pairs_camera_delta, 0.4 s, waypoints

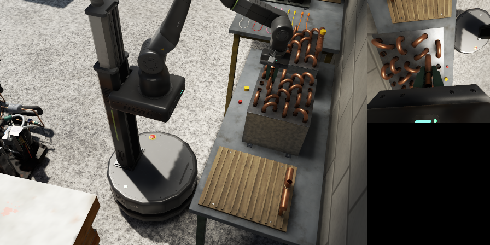R 364 -189 1453, 0 68 73, -94 -25 23, 16. Base. Camera 1254, 0 -68 -73

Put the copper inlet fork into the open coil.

position x=-9 y=-30 z=+78 rotation rx=+0.0 ry=+0.0 rz=+0.1 grip=-16 | base forward=+0 left=+0 turn_left=+0.0
